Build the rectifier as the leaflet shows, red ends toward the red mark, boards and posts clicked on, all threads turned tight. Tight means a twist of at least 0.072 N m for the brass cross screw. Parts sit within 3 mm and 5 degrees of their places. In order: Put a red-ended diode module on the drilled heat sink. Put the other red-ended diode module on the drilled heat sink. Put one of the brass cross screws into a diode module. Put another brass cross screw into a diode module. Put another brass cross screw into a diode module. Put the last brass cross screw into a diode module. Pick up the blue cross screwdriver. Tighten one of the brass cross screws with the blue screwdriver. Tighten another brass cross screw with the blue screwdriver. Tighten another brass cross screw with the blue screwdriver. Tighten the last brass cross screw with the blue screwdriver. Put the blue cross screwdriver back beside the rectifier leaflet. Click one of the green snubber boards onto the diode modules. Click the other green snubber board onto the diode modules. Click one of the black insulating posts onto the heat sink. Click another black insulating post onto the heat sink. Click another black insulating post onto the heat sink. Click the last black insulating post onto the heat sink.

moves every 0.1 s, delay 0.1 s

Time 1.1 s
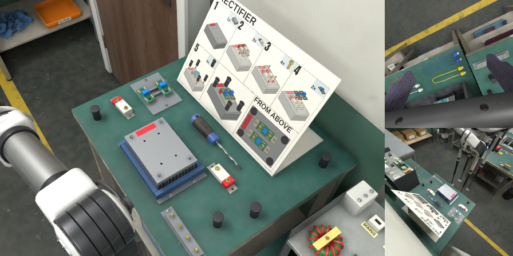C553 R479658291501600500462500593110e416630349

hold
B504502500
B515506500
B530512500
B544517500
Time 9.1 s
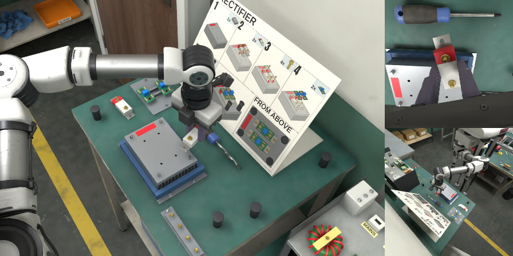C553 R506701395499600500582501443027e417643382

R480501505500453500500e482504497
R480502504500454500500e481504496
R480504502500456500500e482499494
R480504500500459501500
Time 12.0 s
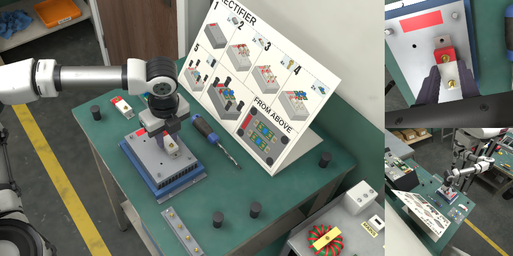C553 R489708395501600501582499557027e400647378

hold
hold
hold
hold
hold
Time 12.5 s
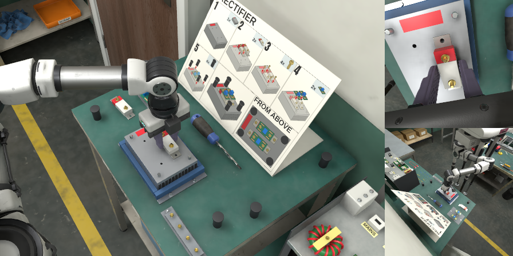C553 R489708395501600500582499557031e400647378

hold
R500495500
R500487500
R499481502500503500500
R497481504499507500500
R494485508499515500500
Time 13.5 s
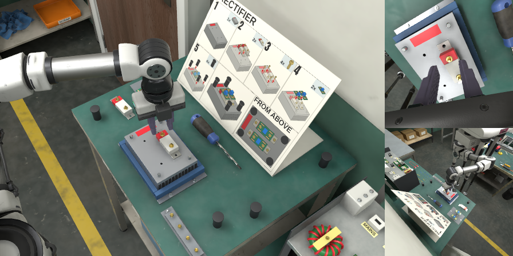C553 R485699399501600500596499529037e397646377

R482498522500546500500
R482499522500547500500
R482500523500548500500
R482501522500547500500
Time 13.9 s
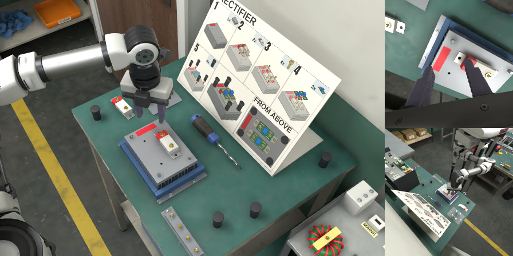C553 R478698408501600500595499467046e394651377

R482501522500547500500
R482502522500547500500
R482503522500547500500e495499497
R481504522500547500500e495498497
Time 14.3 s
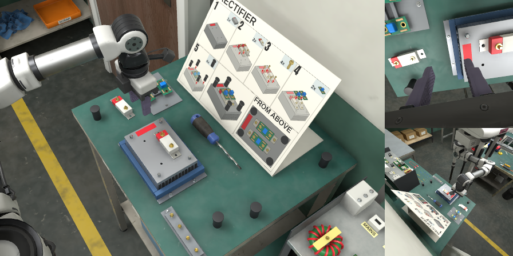C553 R471699417500600500555500416046e392656377

R481505522500548500500
R482507522500548500500
R482509522500547500500
R483511522500546500500
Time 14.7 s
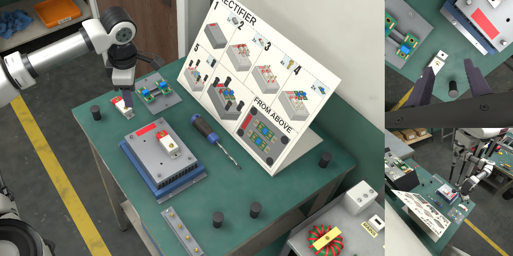C553 R463701426500600500492500400046e390657376

R483514521500544500500
R486519518500538499500
R488523514500531500500
R492523509500521500500
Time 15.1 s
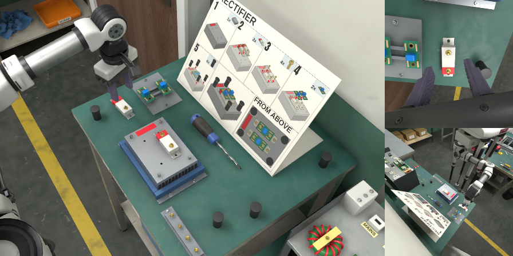C553 R457706434500600500437500422046e389662376

R496520504
R499513501
R500506500500500500500
hold
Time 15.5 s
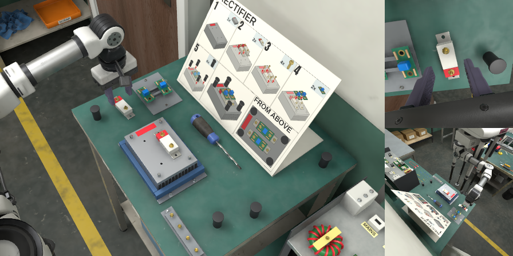C553 R454714436500600500424500435046e388666376

hold
R500501500
R500505500501500500500
R499510501
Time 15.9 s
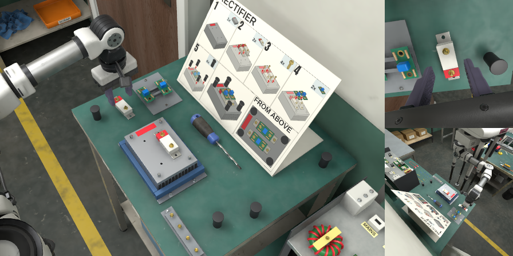C553 R454715437500600500424500435046e388667376

R499515501
R499517501
R500516500
R500511500
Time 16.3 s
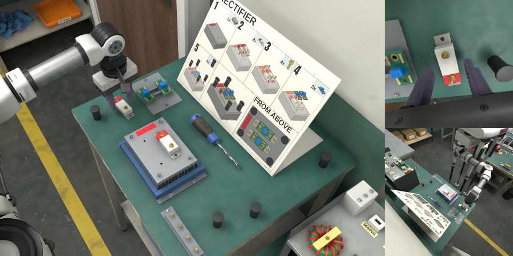C553 R454721437500600500424500435046e388669376

R500506500
hold
R500500500
R500499500500500500472
hold
R500500500
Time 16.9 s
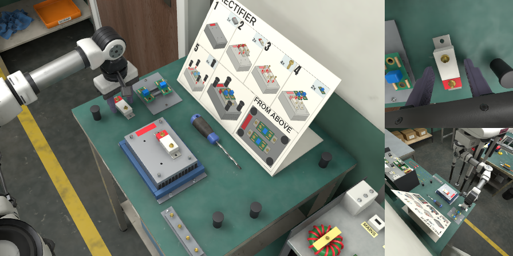C553 R454723437500600501424500435046e387671376

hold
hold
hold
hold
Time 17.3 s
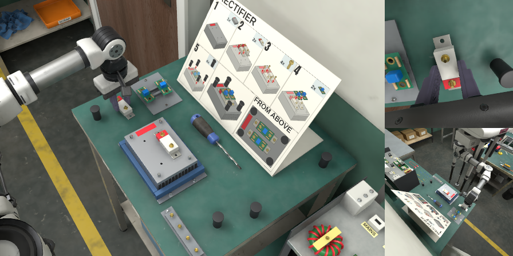C553 R454723437500600501424500435027e388671376

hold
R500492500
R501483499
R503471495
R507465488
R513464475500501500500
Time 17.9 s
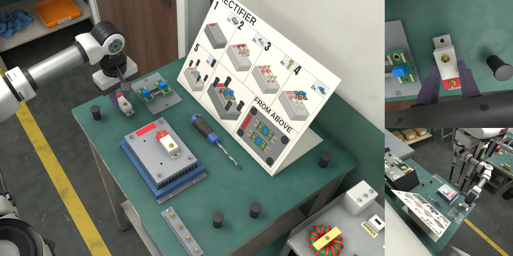C553 R455717436500600501424501435028e388668376

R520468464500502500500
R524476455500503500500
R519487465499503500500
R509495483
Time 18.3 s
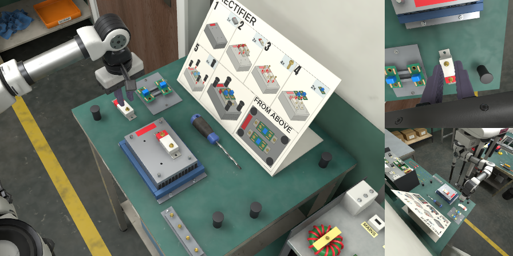C553 R463703421500600501422501437018e386660375

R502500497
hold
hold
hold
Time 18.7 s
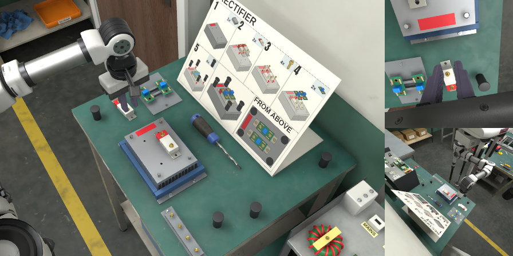C553 R464703419500600500421500438018e387660375

R497496505500500500528
R494494512
R490495521500499500500
R487500528500498500500
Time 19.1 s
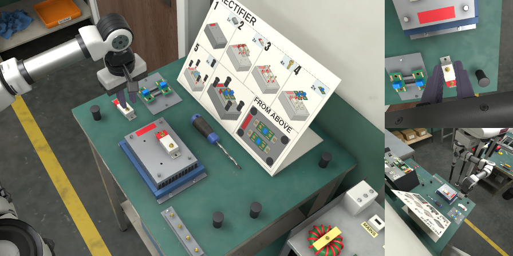C553 R462701423500600500422500438018e387659375

R485509531
R485518529500499500500
R489526522500499500500
R494528513
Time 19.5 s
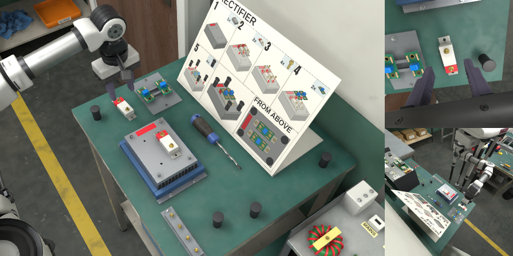C553 R457706434500600500423500436046e389661376

R498524505
R499516502
R500508500
R500503500
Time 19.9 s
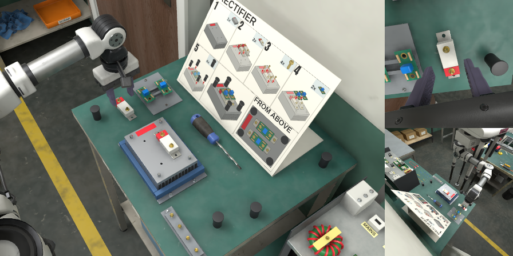C553 R456714436500600500423500436046e389666376

hold
hold
R500505500
R500511500
R500516500501500500500
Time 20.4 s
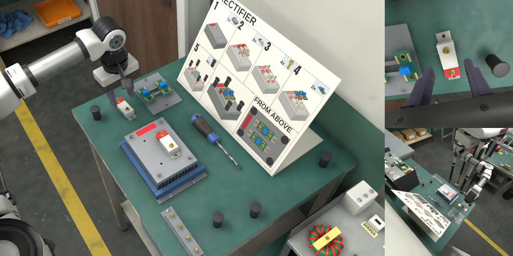C553 R456716436500600500423500436046e388666376

R500517499
R500515499
R500511500
hold
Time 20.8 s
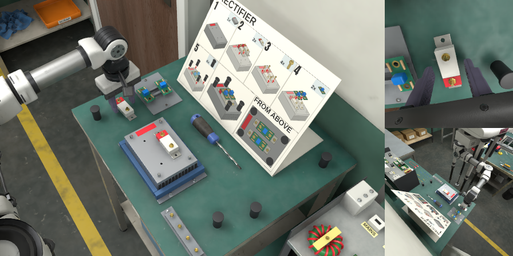C553 R456722436500600501423501436046e388669376

R499502500
hold
R500500500500500500472
hold
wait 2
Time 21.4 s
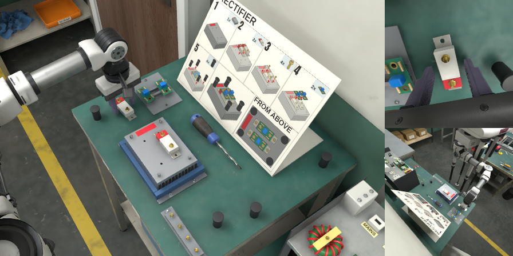C553 R456723436500600501423501436046e388670376

hold
hold
hold
hold
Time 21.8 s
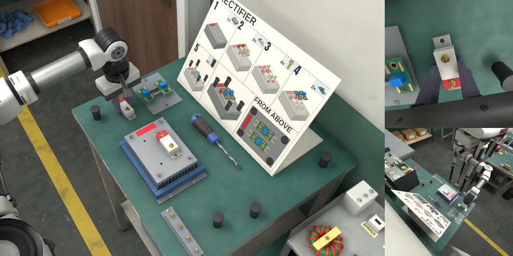C553 R456723436500600501423501436027e388670376

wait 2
R500492500
R500483499
R502472495
R506465489
R513464477500501500500
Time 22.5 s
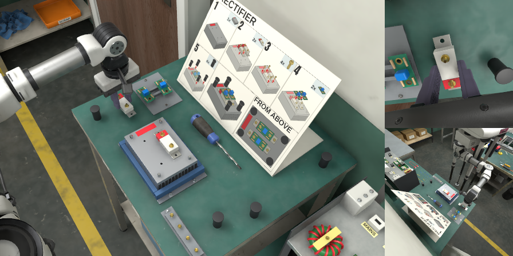C553 R456715435500600501423501436027e388665376

R519467465499502500500
R523475455499503500500
R526482451499503500500
R528490449500503500500
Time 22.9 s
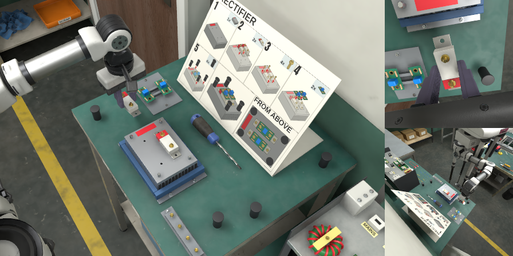C553 R463704423500600501422501438027e387660375

R528495448499503500500
R527499449499503500500e506501504
R525503452
R521507460499502500500
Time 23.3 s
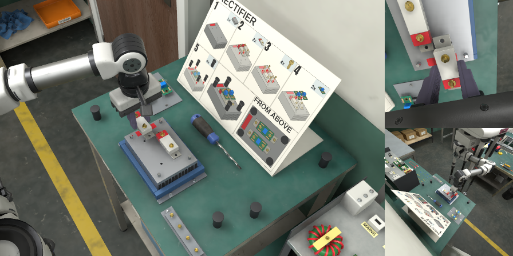C553 R473701402500600501419500441027e388658375

R516510470
R509512483
R504513493
R501509499
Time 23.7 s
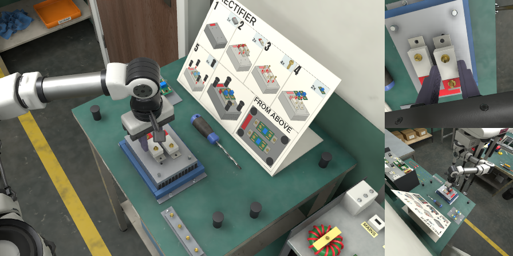C553 R480705389500600500418500443027e392659377

hold
hold
hold
R500500500500501500500
hold
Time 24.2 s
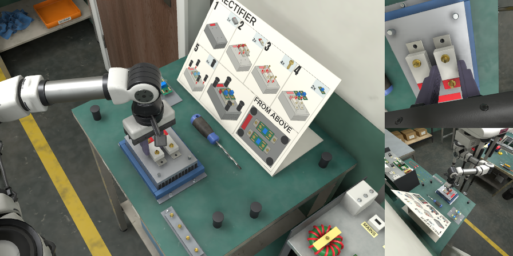C553 R480708389500600500418500443027e392661378

R499502500501501500500
R499503501
R500503501
R500503500
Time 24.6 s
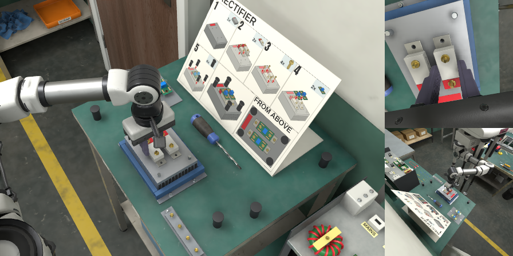C553 R480709389500600501417500444027e391661377

R500503499
R500500500
hold
hold
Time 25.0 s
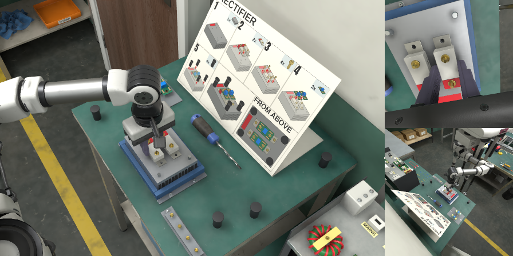C553 R480709390500600501417500444027e391661377

hold
hold
hold
R500500500500500500510
R500500500500500500504
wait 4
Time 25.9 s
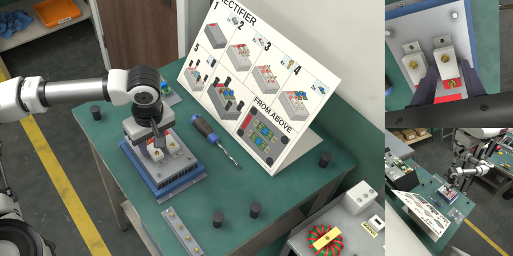C553 R480709389500600501417500444032e391661377

R500499500
R500493499
R500486499
R501481498
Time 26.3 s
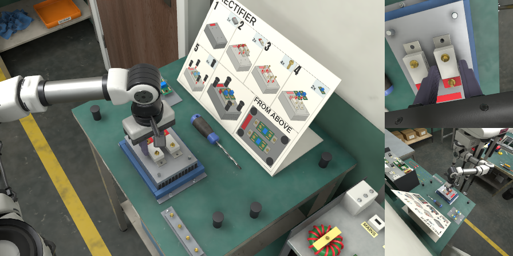C553 R480707389500600501417500444031e391661377

R502480494
R505484485
R508488475500500500489
R512494463
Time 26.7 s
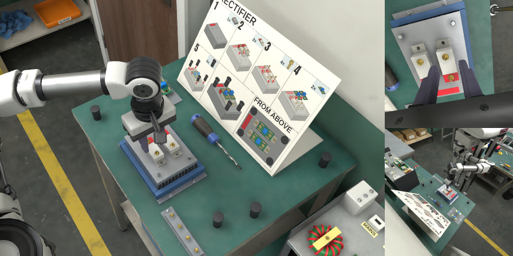C553 R482699384500600501417501444031e393656377

R514498455
R516504451
R516509451
R515518454
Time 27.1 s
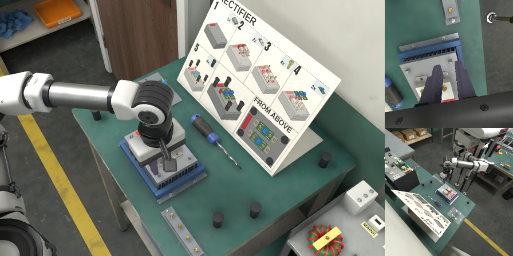C553 R487700367500600501417501444020e398653379

R512525460
R508529472
R505529484
R502524493
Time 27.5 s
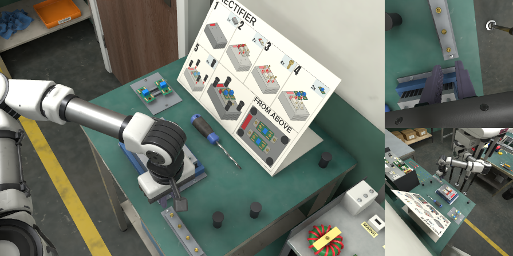C553 R492710353500600501417500444020e406654382

R501517498
R500508500
R500503500
R500501500
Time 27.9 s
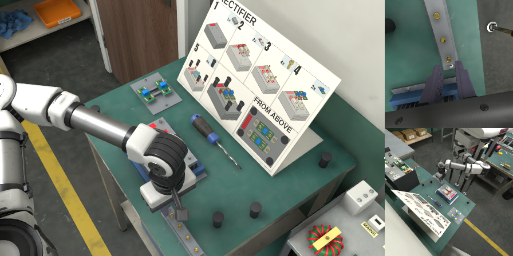C553 R492716352500600501417500444020e408657384

hold
hold
hold
R500506500500499500500
R500512500
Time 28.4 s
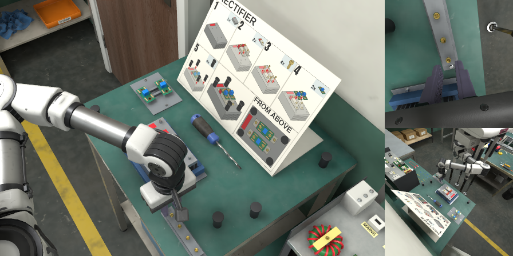C553 R492716352500600501417500444020e408657384

R500515499
R500512500
R500507500
hold
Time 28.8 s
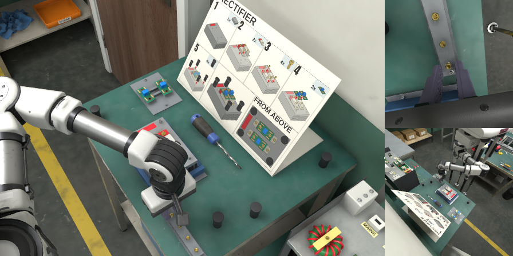C553 R492722352500600501418500443020e408659384

hold
R500500500500500500480
hold
hold
hold
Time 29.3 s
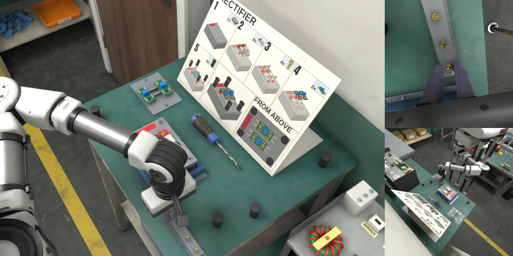C553 R492722352500600501418500443009e408660384

hold
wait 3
R500493500
R499486500
R495479500
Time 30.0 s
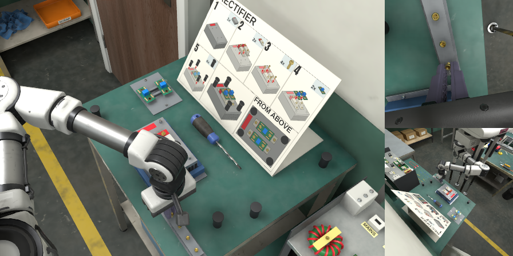C553 R492720352500600501418500443008e408659384

R490476501
R484471507
R480469516
R476470528
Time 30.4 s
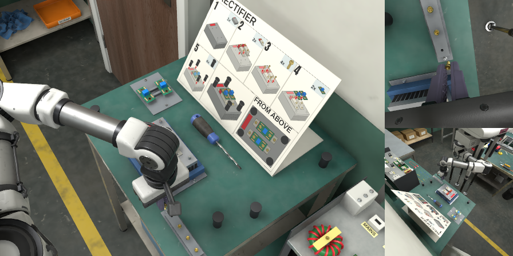C553 R486708355500600501418501443008e400654380

R475475537
R475482544
R477488548
R480494552
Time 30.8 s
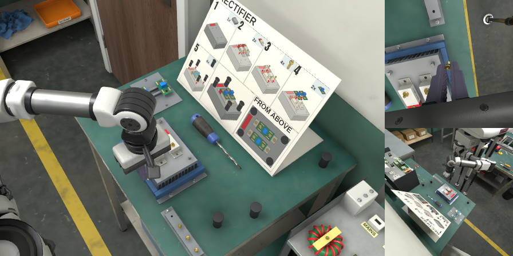C553 R478700369500600500418500443008e390654375

R483499553e489499492
R489503551e493488493
R494506546
R502509536
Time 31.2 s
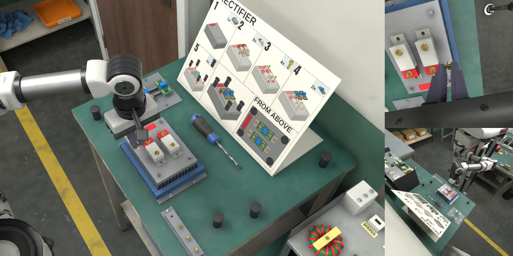C553 R471700392500600500418500443008e384653372

R508512526
R509512514
R504512505
R501508500
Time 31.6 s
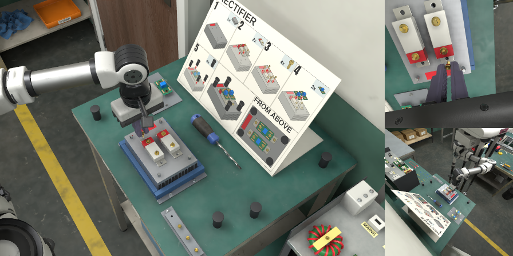C553 R474704399500600501418500443008e387655374

R500504500
hold
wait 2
R500501500
R501502500
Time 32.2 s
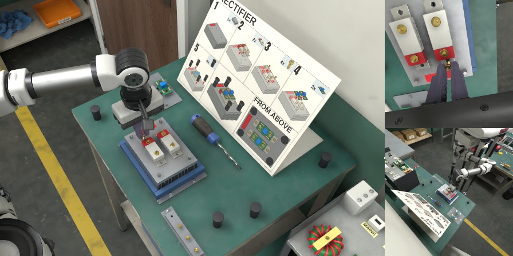C553 R474706399500600501418500443008e387656374

R501504500
R501505500500500501500
R500505500
R500505500
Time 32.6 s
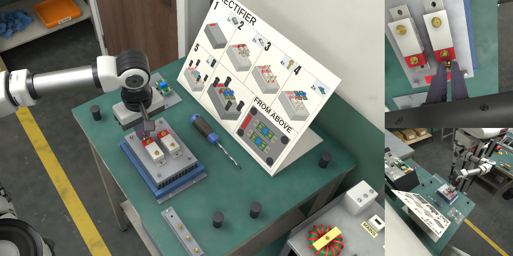C553 R474707399500600501418500443008e387657375

R500506500
R500507500
R500506500
R500505500
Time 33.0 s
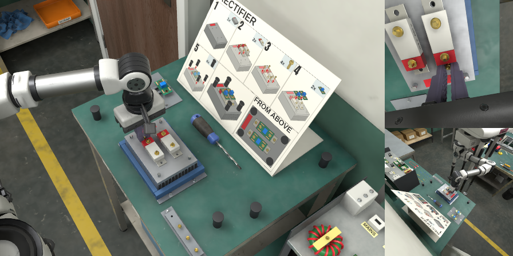C553 R474710399499600501418500443008e387658375

R500500500
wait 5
R500500500500500500510
R500500500500500500509
hold
hold
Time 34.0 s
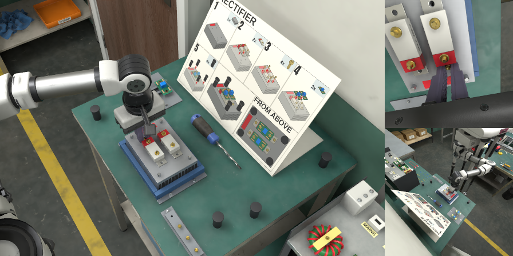C553 R474710399499600501418500443008e387658375

hold
hold
R500499500
R500494500
R500486499
